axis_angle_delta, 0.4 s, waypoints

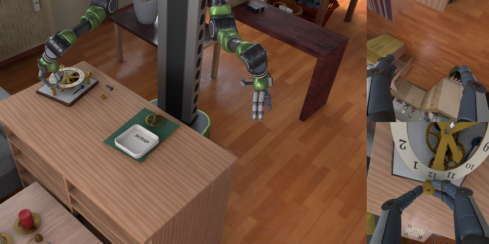R 635 -291 881, -1 0 -100, -35 94 1, 14, tips 0 -16 144, 12 15 145, -12 15 145. L 531 686 1057, 33 34 -88, -94 6 -33, 126, tips 0 75 145, 12 -74 147, -12 -74 147. Base. Camera 1766 920 2073, -68 -31 -67, -46 89 4

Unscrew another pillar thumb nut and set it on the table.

right position: 0.1 0.1 0.0; rotation: 0.00 -0.01 1.00 50.0; gripper: 0.0; thumb: 0.0 1.8 -0.9; index: 0.0 -1.4 -0.6; middle: 0.0 -1.5 -0.6
left position: 0.0 0.0 0.0; rotation: -1.00 -0.05 -0.05 0.1
base: 0.0 0.0 0.0
